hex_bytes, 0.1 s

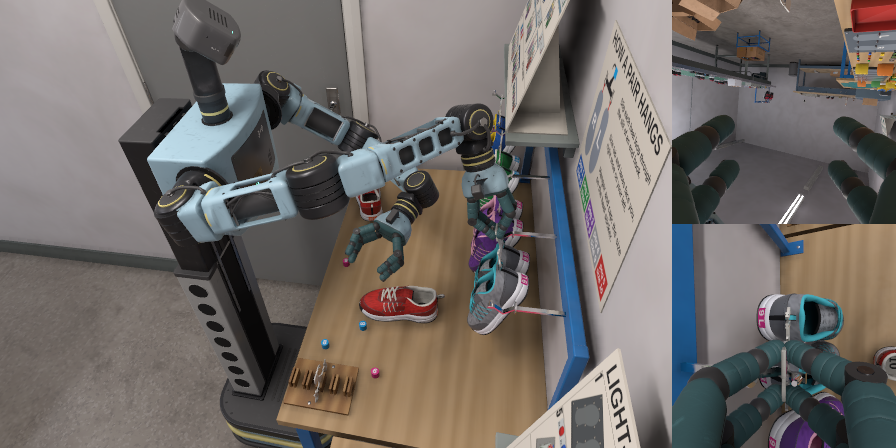R 241 685 693, 24 90 -37, -91 34 23, 0, tips 18 -6 131, 19 7 130, -19 6 130, -19 -6 130. L -21 777 714, -62 27 -73, 77 9 -63, 68, tips 18 42 131, 19 -42 131, -19 -42 131, -19 42 131. Base. Camera 1835, -8 67 73, 99 12 0

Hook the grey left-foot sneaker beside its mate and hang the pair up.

7F77F683480275B80AFFF80080080080080080080080080080080080080480080D800800800635800800800800800800800800800800800800800800800
